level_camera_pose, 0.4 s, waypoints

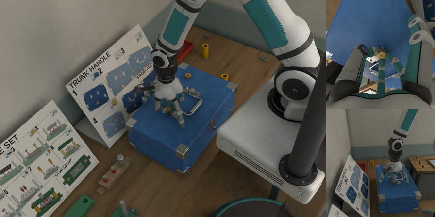R -36 1038 912, 0 100 0, 67 0 74, 18, tips 0 -16 146, 90 -29 145, 14 13 147, -7 15 146, -89 -29 145. Base. Camera 1213, -4 75 66, 100 5 0
R491759478500600500567500574018t500500500i500500500m500500500r500500500l500500500 B500500500

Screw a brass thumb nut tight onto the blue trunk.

R491759478500600500568500574020t500499500m501500500r499500500
